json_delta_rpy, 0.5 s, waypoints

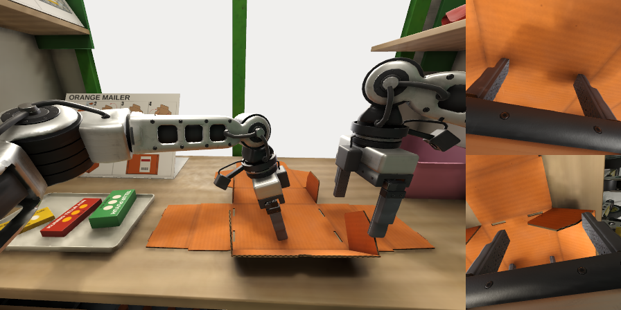R 428 -182 87, -1 0 -100, -100 -8 1, 99. L 473 -52 17, 3 -31 -95, 100 9 0, 89. Base. Head 6 21. Camera 130 10 293, 93 10 -36, 10 -99 0

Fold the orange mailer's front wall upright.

{"right": {"position": {"x": 41.2, "y": 4.8, "z": 0.6}, "rotation": {"roll": 0.1, "pitch": -1.2, "yaw": -0.2}, "grip": 0.89}, "left": {"position": {"x": -2.2, "y": -0.7, "z": -14.0}, "rotation": {"roll": 0.7, "pitch": 0.2, "yaw": -0.7}}, "base": {"forward": -0.1, "left": 0.0, "turn_left": 0.0}}
